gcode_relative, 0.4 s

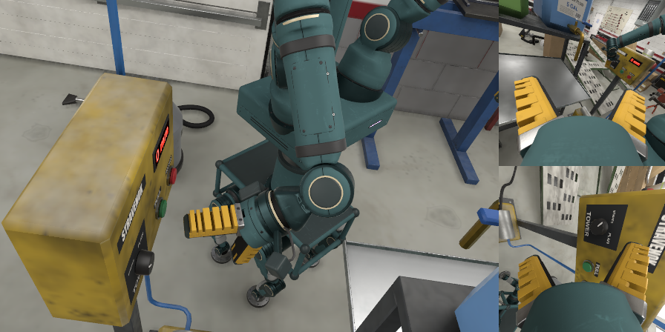R 320 -610 1048, -41 -67 -62, -25 -57 78, 87. L 495 30 1150, 18 -98 -7, -96 -19 19, 87. Camera 573 -825 1550, -49 52 -70, 64 76 12

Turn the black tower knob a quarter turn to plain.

T1 G91 G1 X1.8 Y-11.6 Z-12.3 A-9.8 B12.3 C-4.1 S58.0
